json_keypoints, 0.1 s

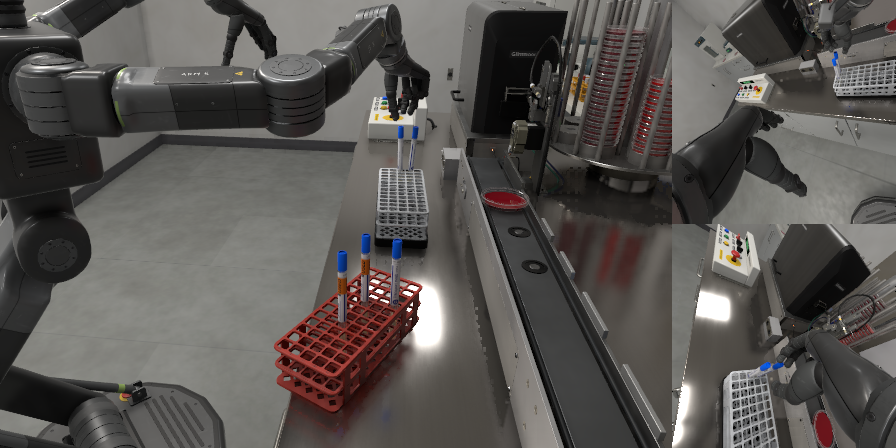R 674 -260 230, 9 2 -100, 97 21 9, 29, tips 15 25 124, 24 69 126, 6 68 125, -10 40 66, -21 39 60. L 437 -27 331, 0 0 -100, -100 0 0, 96, tips 15 12 123, 21 -106 124, 4 -106 125, -13 -107 122, -28 -104 102. Camera -120 -1035 506, 55 70 -45, 79 -62 0
{"right": {"points": [662.5, -262.7, 349.5, 649.7, -265.6, 227.7, 697.4, -255.4, 232.3], "thumb": [14.6, 24.6, 124.3], "index": [23.8, 68.6, 125.6], "middle": [6.1, 68.5, 124.9], "ring": [-9.6, 39.9, 66.0], "little": [-21.2, 39.0, 59.8]}, "left": {"points": [436.8, -27.7, 450.9, 378.6, -27.5, 331.0, 494.6, -27.4, 330.9], "thumb": [15.0, 12.0, 123.1], "index": [21.1, -105.6, 124.2], "middle": [4.0, -106.2, 125.3], "ring": [-12.6, -106.9, 121.5], "little": [-28.2, -104.3, 102.2]}}

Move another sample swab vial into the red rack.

{"right": {"points": [679.4, -245.9, 337.7, 667.9, -248.6, 215.8, 715.4, -238.5, 220.9], "thumb": [14.7, 24.6, 124.3], "index": [23.7, 69.1, 125.6], "middle": [6.0, 67.8, 124.9], "ring": [-9.6, 39.8, 65.9], "little": [-21.1, 39.0, 59.9]}, "left": {"points": [436.6, -27.5, 450.9, 378.6, -27.4, 330.9, 494.6, -27.4, 330.9]}}
